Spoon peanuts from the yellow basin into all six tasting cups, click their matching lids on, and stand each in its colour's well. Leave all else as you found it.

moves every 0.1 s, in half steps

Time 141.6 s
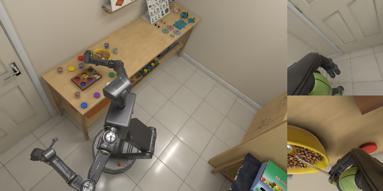C556 R428869601519501598460591507000t515540625i522551625m504553625r487549622l472550609e499839541 L387845335500600500596500473026t515474625i524433626m506433626r490460566l479461560e471811283

R492506501495502465500
R492494503506506471500
R492484503519510478500
R492480503524510485500
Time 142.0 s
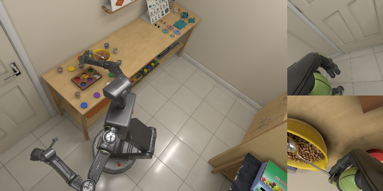C556 R426869602523492597481597512000t515540625i522551625m504552625r487548621l472550609e488841537 L387845335500600500596500473026t515474625i524433626m506433626r490460566l479461560e471811283

R494478501523508491500t504529487i497476487
R500470500512502504500
R503462496498496516500
R506456497491492525500
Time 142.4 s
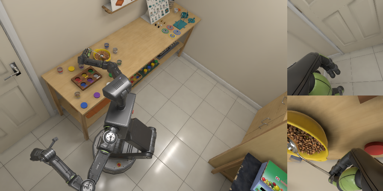C556 R425863602525485595479596521000t515540625i521551625m504552625r487548621l472550609e487840537 L387845335500600500596500473026t515474625i524433626m506433626r490460566l479461560e471811283

R509454495490492527500
R510454497490492527500
R508458497488490527500e544468522
R504468499482488518500
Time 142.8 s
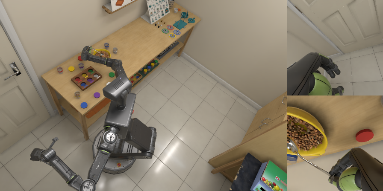C556 R427854602521497598459591511000t515540625i521551625m504552625r488548621l472550609e497835542 L387845335500600500596500473026t515474625i524433626m506433626r490460566l479461560e471811283

R500480500475486507500
R494492501470484496500
R492500501471484490500
R488510500484492482500
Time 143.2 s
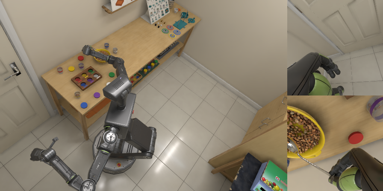C556 R425853602510517598460591488000t515540625i521551625m504552625r488548621l472550609e498831543 L387845335500600500596500473026t515474625i524433626m506433626r490460566l479461560e471811283

R486520500500502472500
R486526500510508467500
R490524503514508468500
R494518503514506472500
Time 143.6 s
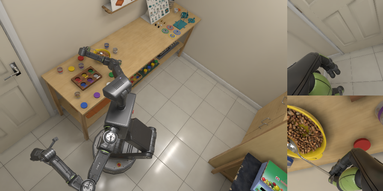C556 R422858602517510598481598493000t515540625i521551626m504552625r488548621l472550609e487834539 L387845335500600500596500473026t515474625i524433626m506433626r490460566l479461560e471811283

R498514502511506477500
R500508500506504487500
hold
hold
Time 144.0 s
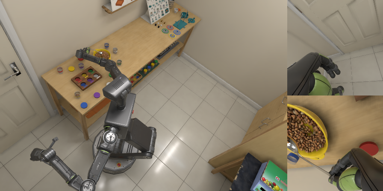C556 R422860603520503598492600499000t515540625i521551625m504552625r488548621l472550609e481835536 L387845335500600500596500473026t515474625i524433626m506433626r490460566l479461560e471811283

hold
hold
hold
R504498501
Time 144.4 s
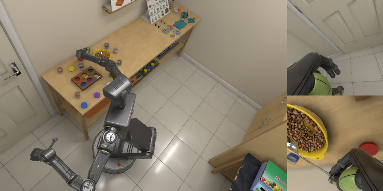C556 R422860603520503598491600499000t515540625i521551626m504552625r488548621l472550609e482835536 L387845335500600500596500473026t515474625i524433626m506433626r490460566l479461560e471811283

hold
hold
hold
R498488500503500510500
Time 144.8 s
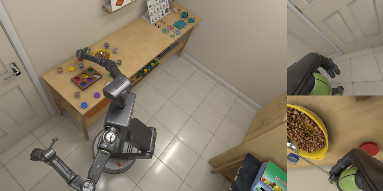C556 R422860603520503598491600499000t515540625i521551625m504552625r488548621l472550609e482835536 L387845335500600500596500473026t515474625i524433626m506433626r490460566l479461560e471811283

R494478501507500521500t504529486m500498499r501498499
R494468503508500529500
R494464501510500534500
R496462501509500536500
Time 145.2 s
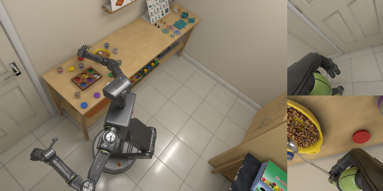C556 R420854604520502598471596504000t515540625i521551626m504552625r488548621l472550609e486834538 L387845335500600500596500473026t515474625i524433626m506433626r490460566l479461560e471811283

R498466500509500536500r500499500
R502466500511500536500
R504470499511500536500
R506478499509500536500r500497499
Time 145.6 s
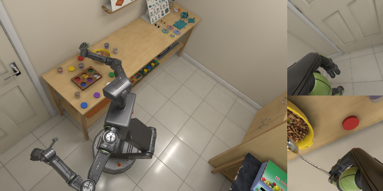C556 R420848604520500598447584511000t515540625i521551626m504553625r488549622l472550609e493833541 L387845335500600500596500473026t515474625i524433626m506433626r490460566l479461560e471811283

R510488497509500536500
R512500498512500534500
R513512496510500530500r501496498
R508528497506500519500
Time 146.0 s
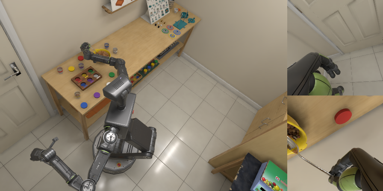C556 R422849603520498598426566517000t515540625i521551626m504553625r487548622l472550609e502834543 L387845335500600500596500473026t515474625i524433626m506433626r490460566l479461560e471811283

R506540499501500506500
R506544497499500496500
R511542495498500488500
R519536494494500481500
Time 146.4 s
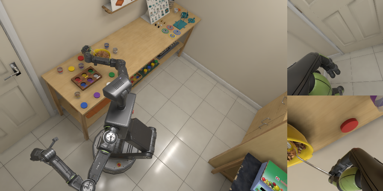C556 R424857603520498598428568516000t515540625i521551625m504553625r487549622l472550609e503836543 L387845335500600500596500473026t515474625i524433626m506433626r490460566l479461560e471811283

R523530493493500477500
R521526495492500473500
R517528496492500473500
R511528495493500473500
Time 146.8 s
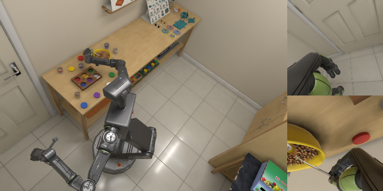C556 R428864602519499598443581512000t515540625i521551625m504553625r487549622l472550609e503836542 L387845335500600500596500473026t515474625i524433626m506433626r490460566l479461560e471811283

R506528497493500473500
R502526498492500471500
R500522500490500468500
R496512501492502467500
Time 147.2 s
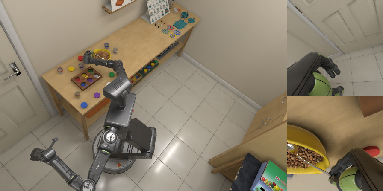C556 R428870601519501598466594506000t515540625i521551625m504553625r487549622l472550609e498838541 L387845335500600500596500473026t515474625i524433626m506433626r490460566l479461560e471811283

R492502503496504467500
R490492503508508473500
R492482503521510481500
R494478503526508487500
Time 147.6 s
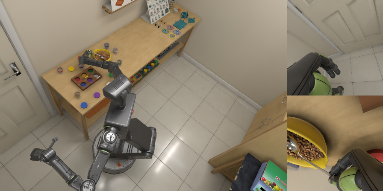C556 R426868602524488596484597516000t515540625i521551626m504552625r488548622l472550609e488840537 L387845335500600500596500473026t515474625i524433626m506433626r490460566l479461560e471811283

R496476501521506495500
R500470500507502507500
R504460499496496518500
R506456497491492525500
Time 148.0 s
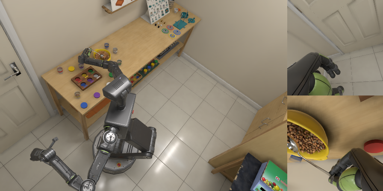C556 R426861602525487596477595519000t515540625i521551625m504552625r488548622l472550609e488839537 L387845335500600500596500473026t515474625i524433626m506433626r490460566l479461560e471811283

R509456495490490527500
R510456497490490527500
R508458497489490525500
R504470499480490515500
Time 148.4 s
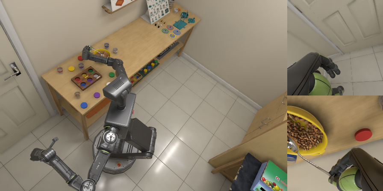C556 R427854602519500598458590508000t515540625i521551625m504552625r488548622l472550609e497834542 L387845335500600500596500473026t515474625i524433626m506433626r490460566l479461560e471811283

R498484500473486505500
R494494501470484496500
R492502501471484490500
R488510500486494480500
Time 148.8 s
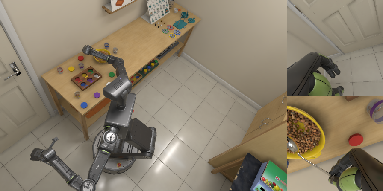C556 R425854602510519598462592486000t515540625i521551626m504552625r488548622l472550609e498831543 L387845335500600500596500473026t515474625i524433626m506433626r490460566l479461560e471811283

R486518500504502470500
R486524500512508467500m500499500r501497499
R490524503514508468500
R494518501514508472500
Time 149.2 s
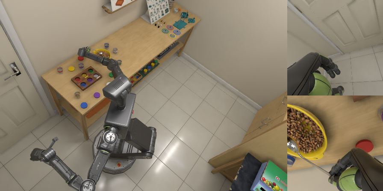C556 R422859603517508598485599495000t515540625i521551626m504553625r488548622l472550609e487834539 L387845335500600500596500473026t515474625i524433626m506433626r490460566l479461560e471811283

R498514502511506479500
R500506502506502489500
R502500500
hold
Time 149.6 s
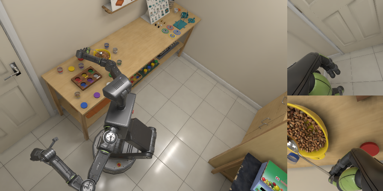C556 R422860603519503598492600499000t515540625i521551626m504553625r488548622l472550609e482835536 L387845335500600500596500473026t515474625i524433626m506433626r490460566l479461560e471811283

hold
hold
hold
hold
